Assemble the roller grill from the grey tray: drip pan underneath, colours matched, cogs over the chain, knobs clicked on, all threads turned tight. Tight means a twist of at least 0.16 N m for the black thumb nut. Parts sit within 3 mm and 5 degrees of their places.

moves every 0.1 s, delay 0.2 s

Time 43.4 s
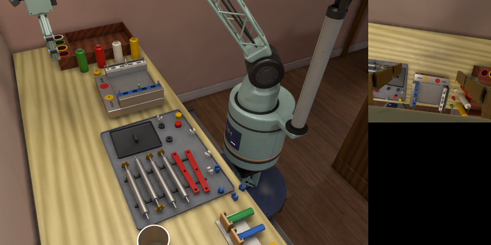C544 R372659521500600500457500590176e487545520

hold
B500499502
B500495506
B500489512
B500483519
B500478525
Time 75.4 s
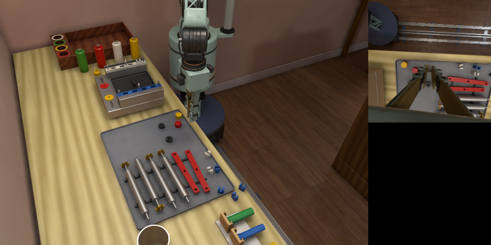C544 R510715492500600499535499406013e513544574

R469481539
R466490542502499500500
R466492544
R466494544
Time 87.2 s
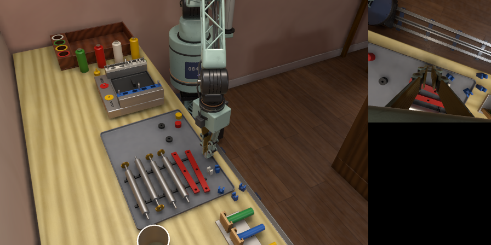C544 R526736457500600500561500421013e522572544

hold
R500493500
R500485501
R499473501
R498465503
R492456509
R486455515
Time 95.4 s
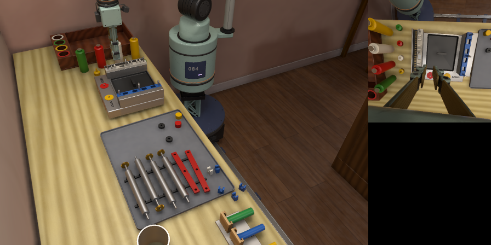C544 R423694569499600501532501405022e478523628

R536508456498513498500
R536509455498513498500
R536508455497512498500
R535507456497512498500
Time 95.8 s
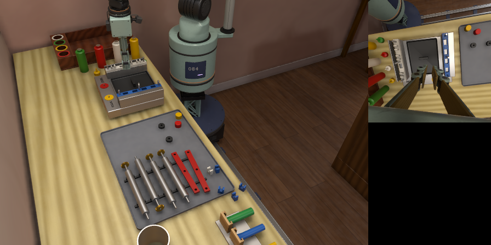C544 R437696551498600502513502401018e483525617

R535508456498513498500
R536508456498513498500
R536508456498512499500
R536508457498512499500
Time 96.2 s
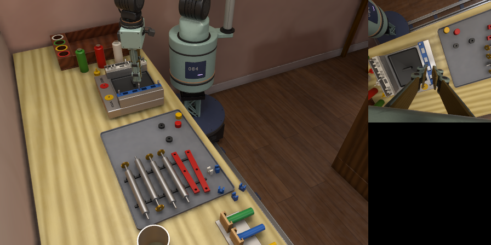C544 R452699532499600502495502400018e487529605

R536508455498512498500
R536508456498513498500
R536508456498513499500
R536508456498512499500
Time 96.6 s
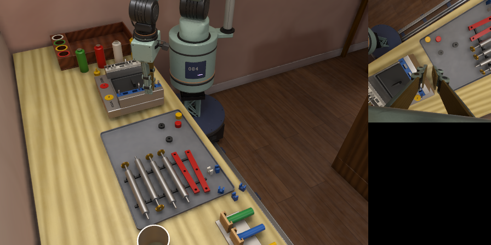C544 R467702514499600502477502403018e492534593

R536508455498512499500
R536508456498513499500
R536509456498513499500
R535508456498512498500
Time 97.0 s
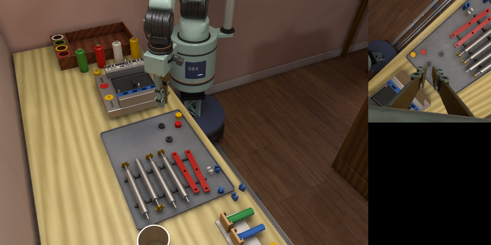C544 R482704495499600502459501409018e499541580

R535509455498512498500
R536508456498513499500
R537508456498513499500
R536508456498512499500
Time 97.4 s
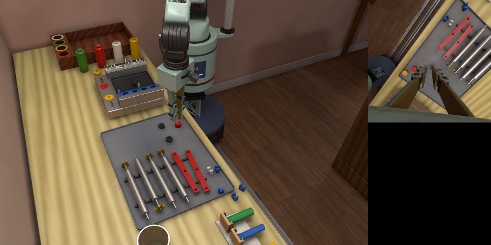C544 R496707477499600502443501418018e506550567

R535509455498512499500
R536511456498513499500
R535514457498513500500
R531520461498511500500
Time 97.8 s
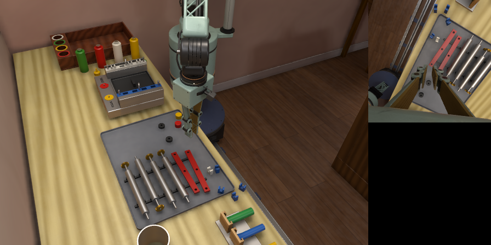C544 R511710458500600502429501430018e513560555

R526526467497509499500
R517529478497506499500
R510528487498504499500
R505523494498502499500
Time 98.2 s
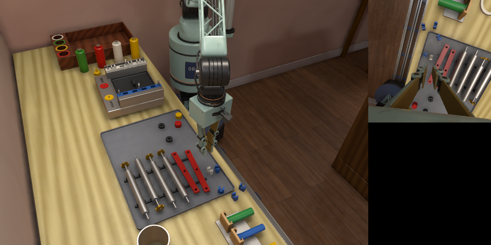C544 R524718442499600502418501442018e521574542

R502516497
R501507500
hold
hold
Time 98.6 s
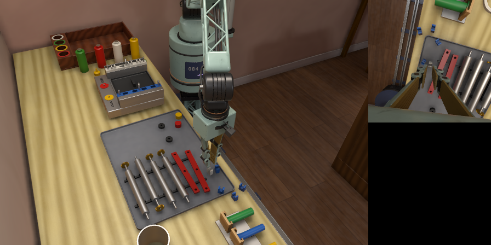C544 R527727438500600501416500446018e522580538

hold
R500501500
hold
hold
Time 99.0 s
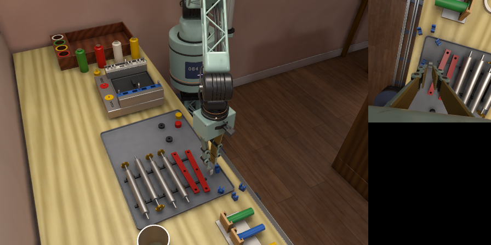C544 R527728438500600500416500445018e522580538

R500504500
R499509500
R499512500
R499511500
R500510499
